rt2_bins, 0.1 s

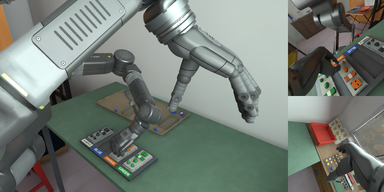R 580 -180 472, 0 0 -100, 100 0 0, 96, tips 15 -12 123, 21 106 124, 4 106 125, -13 107 122, -28 104 102. L 302 178 48, -22 20 -96, 77 63 -5, 0, tips 16 -36 124, 16 -57 125, 7 -45 63, -10 -43 56, -22 -42 50. Base. Camera 529 -522 661, -14 88 -45, 99 14 -3

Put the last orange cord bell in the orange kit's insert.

0 128 128 128 128 128 128 0 128 128 128 128 128 128 128 128 128 128 128 128 128 128 128 128 128 127 126 126 128 255 128 128 128 128 128 128 128 128 128 128 128 128 128 128 128 128 128 128
